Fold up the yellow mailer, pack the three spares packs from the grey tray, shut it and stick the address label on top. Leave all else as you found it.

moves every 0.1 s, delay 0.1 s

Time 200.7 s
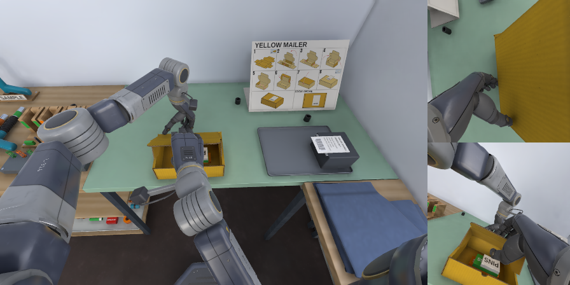C552 R477615329473579555496442581034t515523625i521571625m504572626r488572621l473573609e531632226 L468640370450581470436442450083t516502625i521404625m504404625r488404622l473404607e432579311

R501527482497500500500m500498499 L499501495507495492500t499503499i500498500m500499500
R502527484497500500500 L500501495508496491500
R501527485496500499500e539507532 L500502496509497490500
R500527488496500500500m500498500e542504555 L500502496509498490500
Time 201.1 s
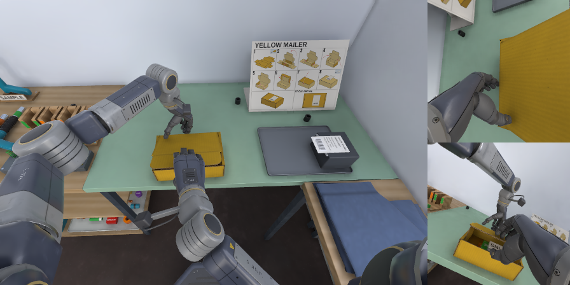C552 R478627321473581552497445583034t515523625i521571625m504572625r488572622l473573609e549637230 L469641368463590476433456440080t515500625i521405626m504404625r488404622l473404607e421584306

R501527490497500500500m500497500e538499560 L499503496509499491500
R501526492497500500500 L499506496509498491500
R503527494497500499500 L499508496508498491500
R501524495501500500500 L500506496505499494500
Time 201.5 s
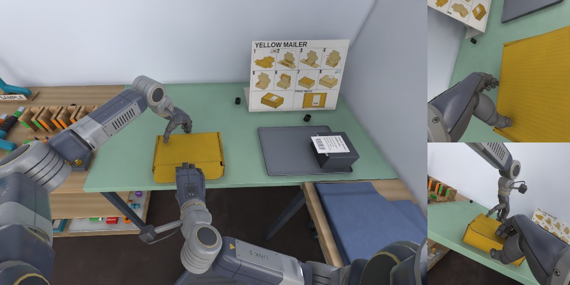C552 R478638316473583549497448586033t515523625i521571625m504571626r488571622l473573609e565637252 L469643367477597488430475433084t515503624i521404625m504404625r488404622l473404607e411591298

R501522497506500500500m500500499 Le497503496
R501521501509499500500m500501500 Lt503499500
R500520505510500500500 L500503499499501501500t504499501
R499520509511500501500 L500502499
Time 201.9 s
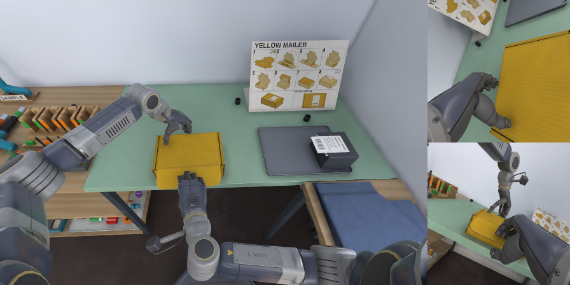C552 R478648316473579555496442581034t515523625i521571625m504572625r488572621l473573609e571634262 L469644368482598492430482431085t512504624i521404625m504404625r488404622l473404607e409593296

R499518512511500501500m499499500 L499500499499500501500t504498501
R500514514509500500500 L499498499499500501500t505498500
R500509513507500500500 L500498499499500501500t504499500
R500502501508500501500r500501501
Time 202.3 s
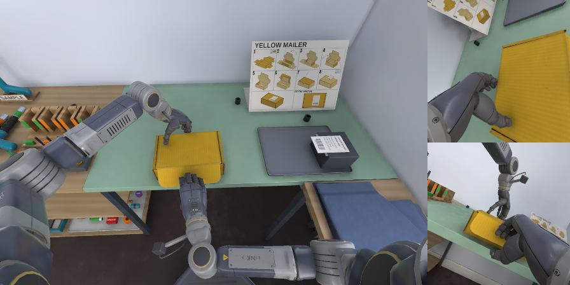C552 R478654321473568568497429570033t515523625i521571625m504571624r488571621l473573609e571633264 L469644368480598491430479432084t515502625i521403625m504404625r488404622l473404607e409592297

R501495489511500501500m500500502 L502500499501500499500
R501487487514500501500 Lt499501500i501503501
R500481491516500501500m500500501 L501498498t498501500
R499476497517500501500m500501500 L501496499498501502500i502503500
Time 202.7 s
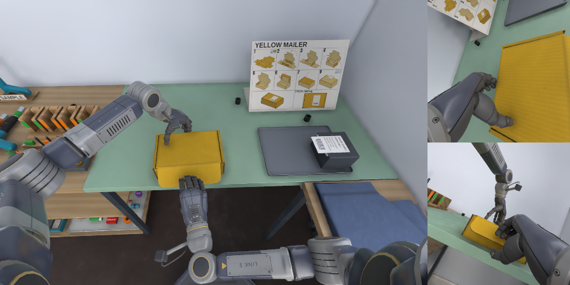C552 R478651318473555579498418557033t515523625i521571625m504570626r488572622l473573609e571633264 L469644367481598491430480432085t517503624i520402625m504404625r488404622l473404607e409592296

R500474502517500501500e498500502 L500495500495501504500t498500500i502503500
R500479507518500501500 L501496502492501508500
R499487509517500501500 L501497503489502512500
R499494505511499501500 L502497504488503513500
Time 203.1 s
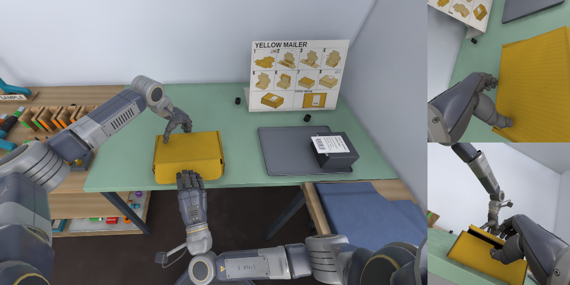C552 R478641320472533590499406534033t515523625i521571625m504571626r488572622l473573609e569633266 L469642368474595485431471434085t515503624i522404625m504404625r488404622l473404607e413588301

R500498501 L501498504488505514500
L501498504489507513500
L501497504491508511500
L501498501495505507500i499501501
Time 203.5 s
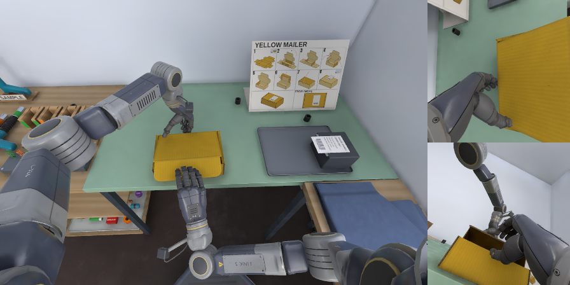C552 R477639322471524593499403524033t515523625i521571625m504571626r488572622l473573609e568633267 L468641369454584471435446446084t515503624i522405625m504404625r488404622l473404607e428581310

hold
L499499499
Li500501500
R500499499t500505500i500496500m500495500r500495500l500496500 Li500500499
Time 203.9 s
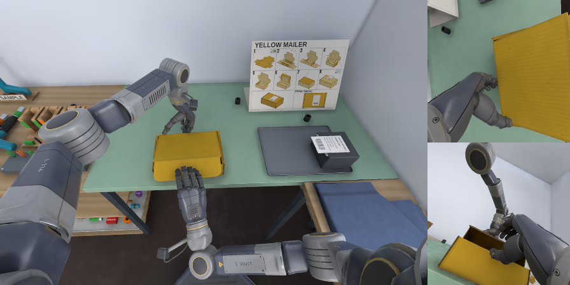C552 R477639321471524593499403524033t515523625i521571625m504571626r488572622l473573609e568633267 L468640370448580469436440452084t515503624i521404626m504404625r488404622l473404607e434579312

R501498498500499500500t500506500i500495500m500494500r500494500 L499499498500499500500
R502497498500498500500t500506500i500495500m500494500r500494500l500496500 L498499497500498500500
R502496498500498500500t500505500i500495500m500494500r500494500l500495500 L497499497500497500500i500499500
R502496498500498500500t500505500i500495500m500494500r500494500l500495500 L497500497
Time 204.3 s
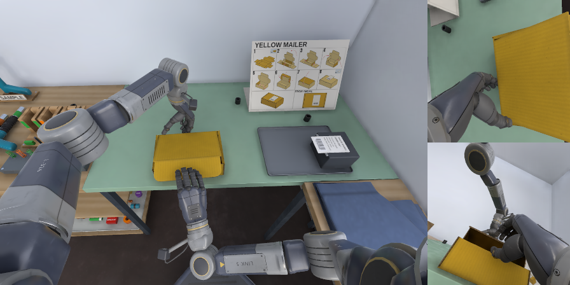C552 R478638321470524592499403525023t515528625i521566625m504565626r488566622l473570609e569632268 L468640370448580469437440451084t515503624i521404625m504404625r488404622l473404607e433579311

R501497498500498500500t500505500i500495500m500494500r500494500l500495500 L498500498500499500500
Rt500505500i500495500m500494500r500494500l500495500 L499499499500499500500i501501501
Rt500505500i500495500m500494500r500494500l500494500 L500499499
R500498500t500505500i500495500m500494500r500494499l500494500
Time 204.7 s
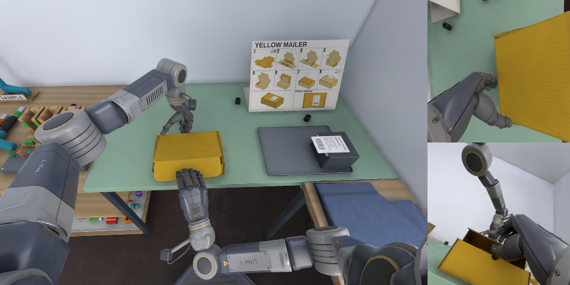C552 R478637321467524591498403525010t515534625i521560626m504558626r488559622l473563609e571631269 L467640369449580467438440449085t515503624i521403625m504404625r488404622l473404607e432579311

R500492501t500505500i500494500m500499499r500494499l500494500 Li500502500
R500484502t500501500i500494500r500499499l500494500
R500479505t500504499i500498500m500497499r500499500l500493500
R500477507t501511496i500497498m500494499r500498499
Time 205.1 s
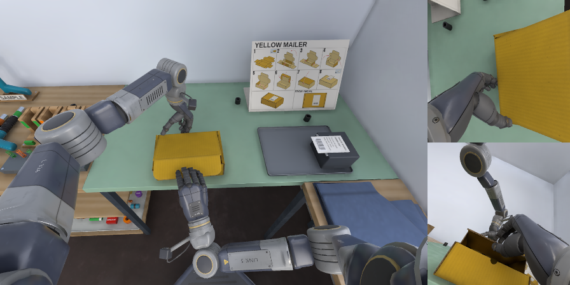C552 R478634321467524591498403525003t515536625i521554626m504555626r487554622l473555610e572631270 L467640369449580467438440449085t515503624i521403625m504404625r488404622l473404607e432579311

R500476509t501517494i499494497m500493498
R500475511t502521492i499492496m501493497r501497499l500498499e502498501
R499476513
R499479514501500500500t502519493 Li501502500
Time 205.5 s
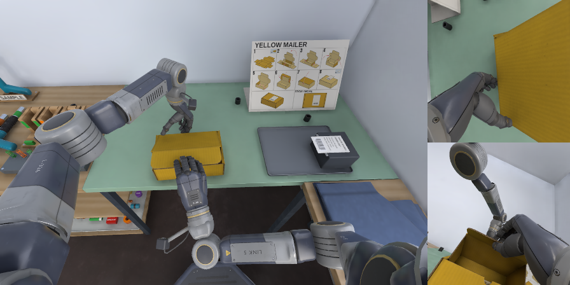C552 R477623325468524591498403525000t515539624i521552625m504553626r487553622l472551610e573630272 L467640369449580467438440449085t515503624i521403625m504404625r488404622l473404607e432579311

R499492513504500501500l501498499
R500506510508500501500t501518493
R501514508510500502500 Li501503501
R501517507510501502500
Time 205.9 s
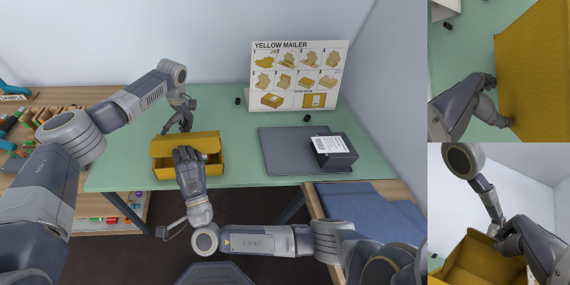C552 R477619330467518593497402519000t516540624i521553625m504553626r488553622l473551609e573629274 L467641370449580467438440449085t515503624i520402625m504404625r488404622l473404607e432579312

R500517508509501501500 Li502505501
R500515508506500501500 Lt501500500
R500511507503500501500m500492496 Li503506501
R500508506 Li504507502
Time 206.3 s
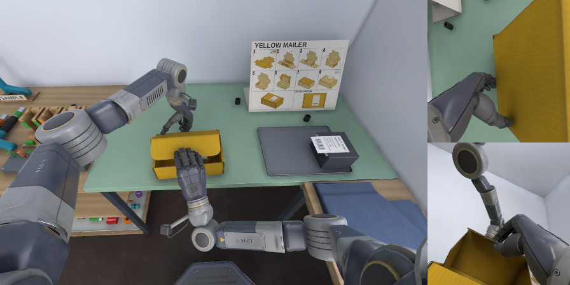C552 R477624333468505595499400505000t515539625i521552624m504554626r488554622l473551609e569629277 L467640370449580468439440448086t514503624i519401625m504404625r488404622l473404607e432579312

R500506505 Lt502500500
R500505505499499500500 Li504508502
Rt503519493i500494498r500496498 Lt503500500i505509502
hold
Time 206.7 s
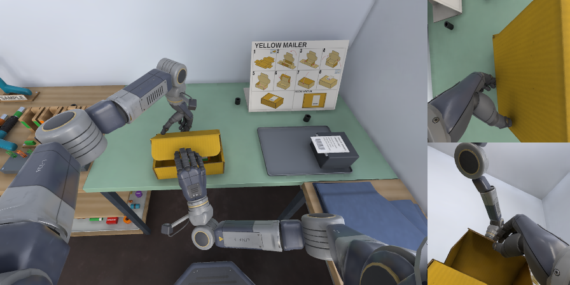C552 R477625333468502595499400502000t515538625i521552624m504555626r488554622l473551609e568629277 L467640370449580468439440448086t514503624i519401625m504404625r488404622l473404607e433579312

R500505504t502515495i500495499m500493498r500497499l501500500 Li505510501
R502506503t501505498i499498499m500497499r500499500l501500500
R503508503497499500500t500499500i499501500m500501500r500501500l500501500 Li505510501
R503510504494500500500t500499500i500502500m500502500r500502500l499502500
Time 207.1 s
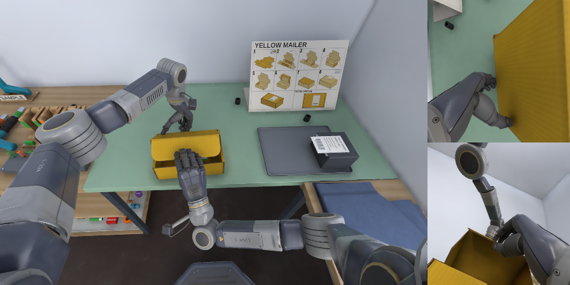C552 R477626333467502594499400502002t515537625i521552625m504556626r487555622l473551609e569629277 L467640370449580468439440448085t516503624i520402625m504404625r488404622l473404607e432579312

R501511504490500500500t500498500i500504500m500503500r500503500l499504500 Li504510502
R501509504486500499500t500499499i500504499m500503499r501503500l500505500 Lt499499500i504510502
R501508505483500499500t501492498i500513500m500509499r500512500l500515500 Lt499500500
R500506506481499499500t501489498i500514501m501511499r501510499l500515500
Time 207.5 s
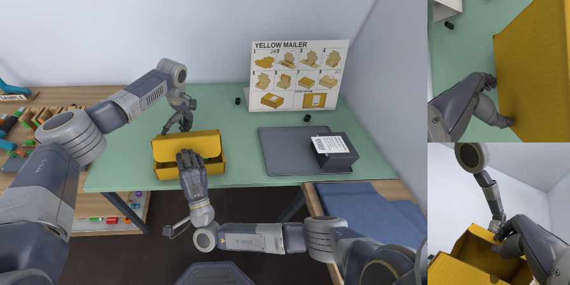C552 R478629333468514594498401514014t514530626i521556624m504562626r487561622l472555609e570629274 L467641370450580468439440448085t516503624i521403625m504404625r488404622l473404607e432579311

R499504506479499498500t502490498i500511501m501511499r501508499l500510500 Lt499500500i503509501
R499502504479499498500t501496500m501509500r500509499l500508500
R500501502480499498500t500501500i500502500m500506500 Li502507501
R500501500487500499500t500503501 Li501506501
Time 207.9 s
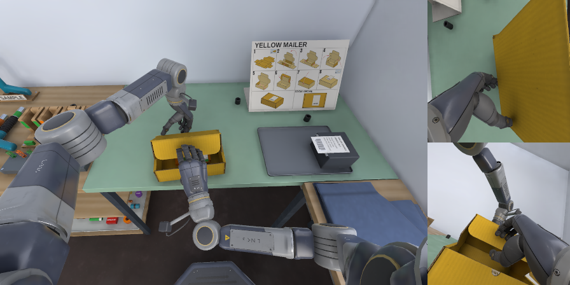C552 R477632335468541586496409542037t515520624i521570625m505573624r488572621l472570609e573630270 L467641370449580467439440448083t515503624i523406626m504404625r488404622l473404607e432579311

Rm499501501 Li501505501
Rm499499501r499501501
Rm500498502r499500501 Li501504500
Rm500497502r499499501
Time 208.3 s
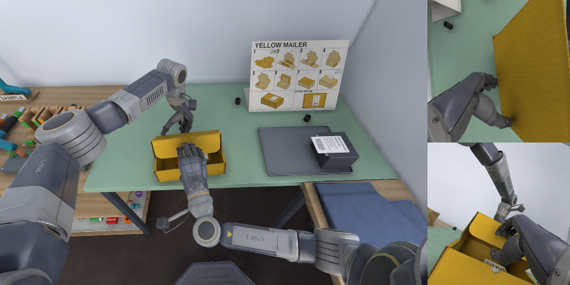C552 R478632335468550581495414551036t515522625i521571625m504576624r488576621l472573609e573631268 L467641370449580467439440449083t515503624i522406626m504404625r488404622l473404607e432579311

Rm500497502r499499501 Li501504500
Rm500497501r500498501 Li501503500
hold
R500502500499499500500m500498500r500498500 L500499497500500499500i501503501
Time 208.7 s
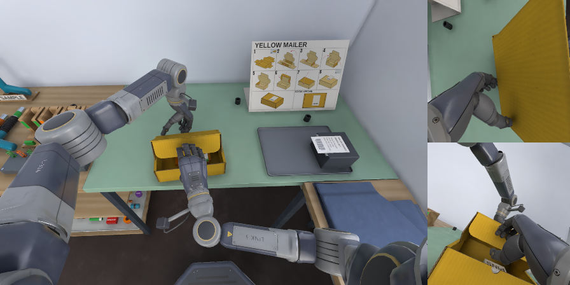C552 R478632335468550581495414551034t515523625i521571625m504572626r487574622l472573609e573631268 L467641370449580467439440449083t515503624i522406625m504404625r488404622l473404607e432579311

R503502498495497499500 L500499496501496498500i501502501
R505503495492495499500r500498500 L499500494502493497500
R504508493491497499500 L499501494503493496500
R502513492490499499500 L500501495504495495500i500503500e483503493
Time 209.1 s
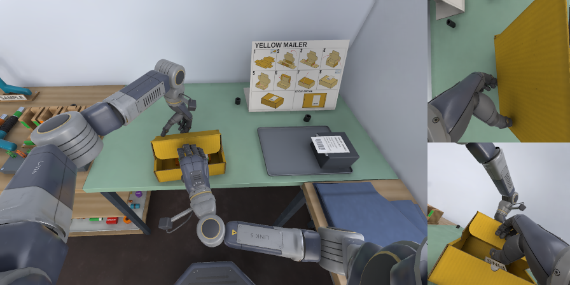C552 R478632334466555576493417556033t515523625i521571625m504570626r487571621l472573609e576630269 L467641369453581466441442444084t515503624i521404626m504404625r488404622l473404607e429580310

R501515492491500499500m500501500 L500501495505496494500
R501515493493500499500r500501500 L500501495506497494500
R501516495495500499500 L501501496506498494500t501500500i501501500
R501515496496500499500m499502500r500502500 L501501496506498494500
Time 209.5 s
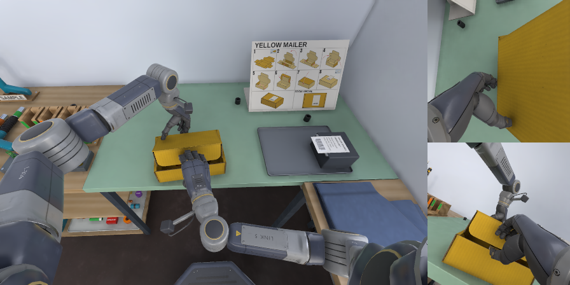C552 R479638331466564569491425565032t515523625i521571625m504569625r487570621l472573609e577630267 L467642367462587469440451436083t514503624i521405625m504404625r488404622l473404607e421582307

R501513496497500499500m499503500 L501501496506499494500
R501511496497500500500 L501501496506499494500i501500500
R502507495498500500500r500502501 L501503496506499494500t503499500
R503501491499500499500m500504501 L500504496507499494500t503499501i501500501
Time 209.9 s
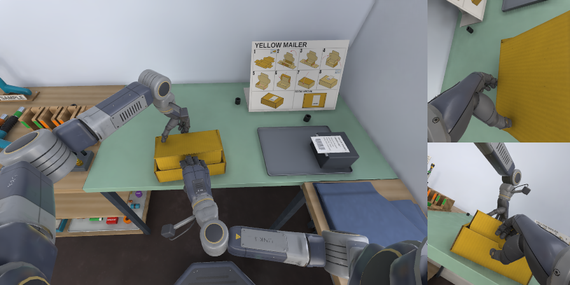C552 R479643328466567566491428568032t515523625i521571625m504569624r487571621l472573609e578630267 L467642367470592477438462431084t513503624i521405625m504404625r488404622l473404607e415586303

R504495485498503496500 L499506496507499494500
R506490481496506494500m500500501 L500506495507499493500t503496501i500499500
R509482480493507492500m500499500r500499499 L500505495507499494500t503496501
R513475484491507490500m500498500 L500505496506499495500t503495501
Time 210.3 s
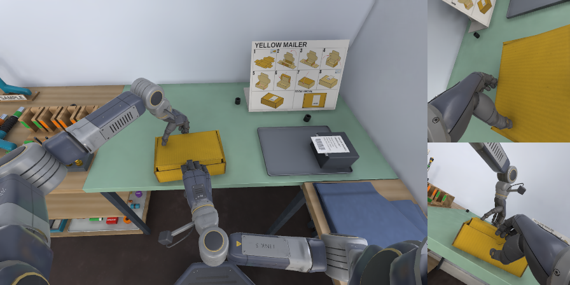C552 R481641323473571565490431571034t515523625i521571625m504573626r487573622l472573609e576631265 L467644366478596485437474427086t514505624i522405626m504404625r488404622l473404607e409590297

R519471492488507489500e477513469 L500505497505499496500
R521473498487506489500e469514459 L501504498504499497500t504496501
R515484500492503493500e477509471 L501503498502500498500
Re492503489 Lt505495501
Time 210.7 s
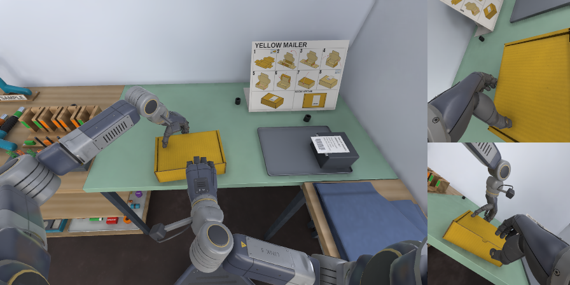C552 R489630319490584553489446583033t515523625i521571625m504571626r487571621l472573609e566637253 L467645366483598492436483425086t514504624i521404626m504404625r488404622l473404607e406594294

hold
hold
Lt506494501
hold
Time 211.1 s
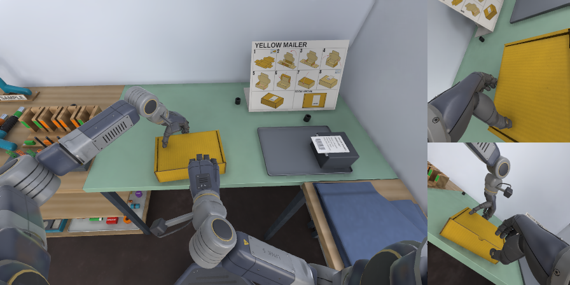C552 R491629319493585552488448584033t515523625i521571625m504571626r487571621l472573609e564637250 L467645366484598492436483425086t514504624i521404626m504404625r488404622l473404607e406594294

hold
Re505498513 Lt506493501
Re509495527
Re510492535
Re510489538 Lt507493501
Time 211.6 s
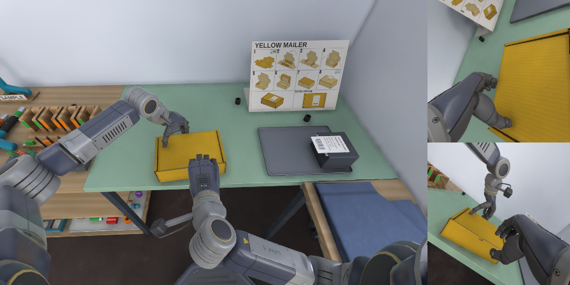C552 R491629319493585552488448584033t515523625i521571625m504571626r487571621l472573609e567636256 L467645366483598492436483425085t514504624i521404626m504404625r488404622l473404607e407594294

Re508486540
Re506484540
Re504482539 Lt507492502
Re502479538
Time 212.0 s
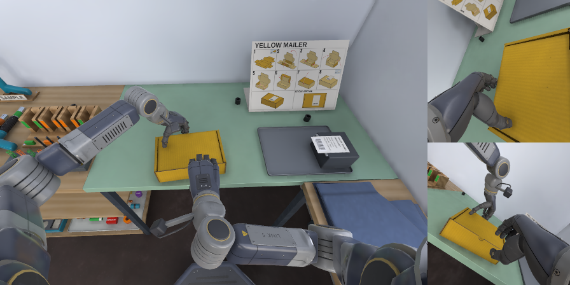C552 R491629319493585552488447584033t515523625i521571625m504571626r487571621l472573609e570630273 L467645366483598492436483425085t514504624i521404626m504404625r488404622l473404607e406594294

Re500477537
Re498476535 Lt507492501
Re497474533 Lt507491501
Re495472531
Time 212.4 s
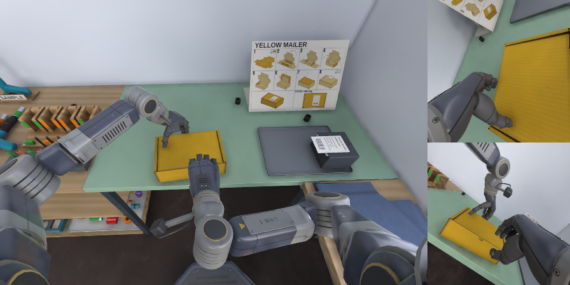C552 R491629319493585552488447584033t515523625i521571625m504571626r487571621l472573609e571620289 L467644366483598492436483425085t515504624i521404626m504404625r488404622l473404607e406594294

R511494502500496500500t500494500i500506500m500506500r500506500l500506500e513463530 L501501499t502492500i500504500m500505500r500504500l500505502
R532484506500488500500e552448521 L501496500t501494500
R548479508500483500500l500505500e584437502 L502490501t500494500i500501500m500505500r500505500l500505502e499495500
R550481507499483500500e591431479 L502487501t499494500i500498500m500505500r500505500l500505501e497493502
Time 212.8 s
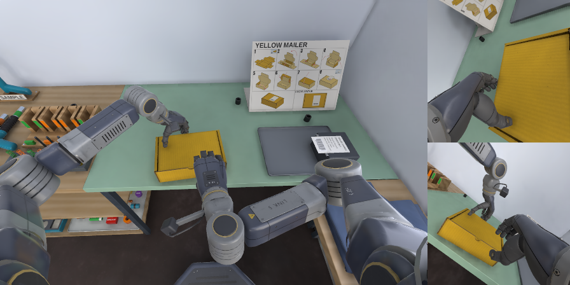C552 R497626320488585552481447583042t515519625i521575625m504576626r487576621l472578609e581603301 L467644366484598492436483425078t516500624i521406626m504407625r488407622l473409608e407593294

R546484507499484500500e583426460 L500487500t499494500m500505500r500505500l500504500
R544486508499484499500 L498488499501501499500t499494500m500505500r500505500l500504500
R543490511498484499500e553423433 L494489497501503498500t500495500m500505500r500505500l499504500
R543495515497485499500e534435434 L490491495500505498500t500495500m499505500r500505500l499505500
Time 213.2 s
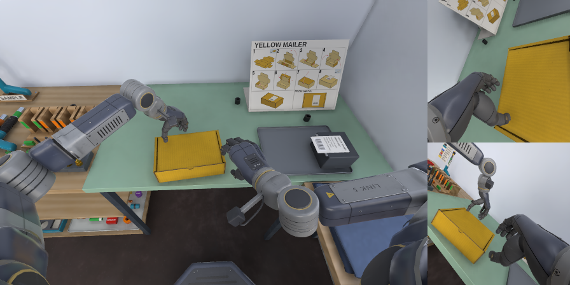C552 R516619323476585546461448576045t515517625i521577625m504577626r487577621l472580609e616571285 L467639366485599493436484425069t515493624i521405626m505413625r488413622l473414609e405591294

R543497517497485498500 L488491495500506498500t500495500m499505500r500505500l500504500
R545498519497484497500 L487491493501508497500t500496500m500505500r500505500l500504500
R548500520496483496500 L485492491501510497500t500496500m500505500r500505500l500505500
R550502521495482495500e505508477 L484492490500511497500t500496500m500505500r500505500
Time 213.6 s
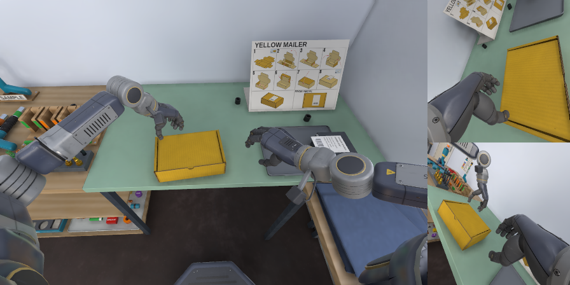C552 R536617331470588536443453567045t515517625i521577625m504577626r487577621l472580609e627552258 L462635365488599495428488432060t515487624i521405626m504419625r488419622l473420609e401591291

R554502524493480492500e501505499 L481491489500512496500t500496500m500505500r500505500l500504500
R560503527491478489500 L478491488501513496500t500497500m500505500r500505500l500505500
R563502529490477484500 L477490487501514496500t500497500m500505500r500505500l500505500
R564502530490476480500 L476489487500515495500t500497500m500505500r500505500l500505500
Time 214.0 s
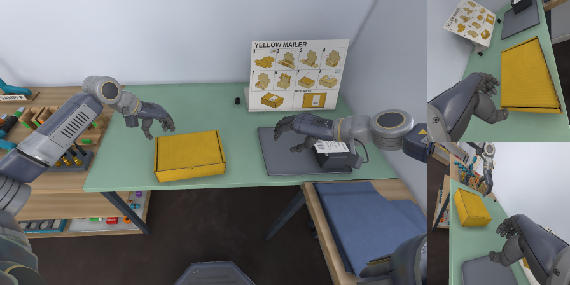C552 R561619341473595518420467550045t515517625i521577625m504577626r487577621l472580609e627553255 L454631360492600498416492446052t515483624i521405626m504426625r488425622l472426609e396592285

R564502530490476474500e477487558 L475489487500515495500t500497500m500505500r500505500l500505500e491497490
R561503529491476469500e472494559 L476490487501514496500t500497500m500505500r500505500l500505500
R542512520493476462500e473500549 L484492490501509497500t500497500m500505500r500505500l500505500
R519524509496477457500e475499538 Lt500497500m500505500r500505500l500505500
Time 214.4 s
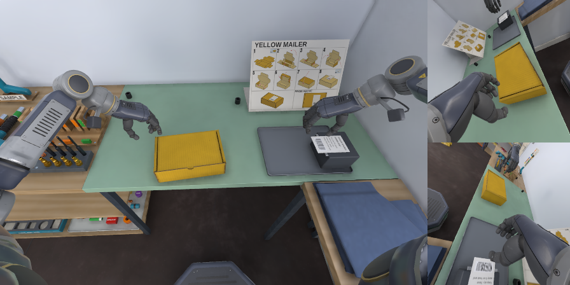C552 R591620353506600499402506520045t515517625i521577625m504577626r487577621l472580609e619548278 L444626355499600500406499466046t515479624i521405626m504432625r488432622l472433609e391592279

R506520504499484469500 Lt500497500m500505500r500505500l500505500
R500507501500493487500 Lt500496500m500505500r500505500l500505500
Lt500496500m500505500r500505500l500506500
Lt500496500m500505500r500505500l500506500
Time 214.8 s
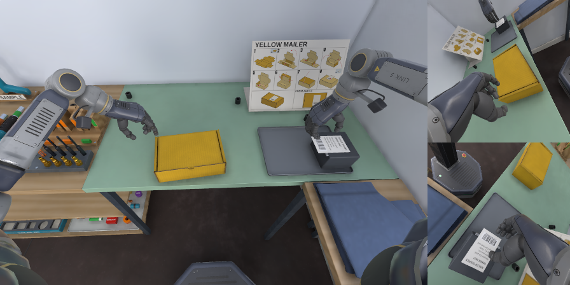C552 R598627356547588501412547497045t515517625i521577625m504577626r487577621l472580609e612547288 L443625354500600500405501468039t515476624i521405626m504439625r488438622l472439609e391592278

Lt500496500m500505500r500505500l500506500
Lt500496500m500505500r500506500
Lt500496500m500505500r500506500
L499500499500501500500t499496500m500505500
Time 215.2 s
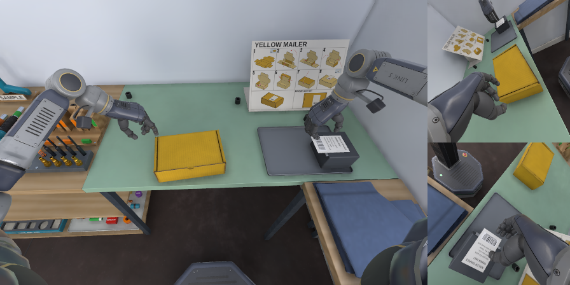C552 R598627356547588501412547497045t515517625i521577625m504577626r487577621l472580609e612547288 L443625354500600500405500468031t516471624i521405626m504445625r488445622l472446609e391592278

Lt499496500
R499501499 L500499499500500500500t500496500
Lt500496500
Lt500496500
